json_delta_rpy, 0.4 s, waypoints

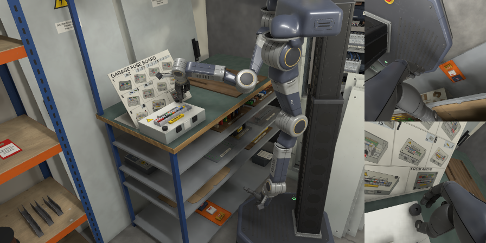R 537 -139 940, 0 0 -100, 24 -97 0, 34, tips 15 22 124, 23 71 125, 6 71 125, -10 40 66, -21 39 60. L 170 93 513, 73 -58 -37, 49 6 87, 96, tips 15 12 123, 21 -106 124, 4 -106 125, -13 -107 122, -28 -104 102. Base. Camera 163 1231 1616, 23 -84 -50, -97 -21 -10

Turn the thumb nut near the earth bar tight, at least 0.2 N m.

{"right": {"position": {"x": 35.8, "y": 2.6, "z": -0.5}, "rotation": {"roll": -0.1, "pitch": -0.2, "yaw": 0.4}, "grip": 0.36, "thumb": {"thumb_x": 0.0, "thumb_y": 0.6, "thumb_z": 0.1}, "index": {"index_x": 0.7, "index_y": 0.6, "index_z": 0.3}, "middle": {"middle_x": -0.3, "middle_y": 1.0, "middle_z": 0.0}, "ring": {"ring_x": -0.1, "ring_y": -0.1, "ring_z": 0.0}, "little": {"little_x": -0.4, "little_y": 0.0, "little_z": 0.1}}, "left": {"position": {"x": 0.7, "y": -0.2, "z": -0.2}, "rotation": {"roll": 0.1, "pitch": -0.1, "yaw": 0.0}}, "base": {"forward": 0.2, "left": -0.2, "turn_left": -0.1}}
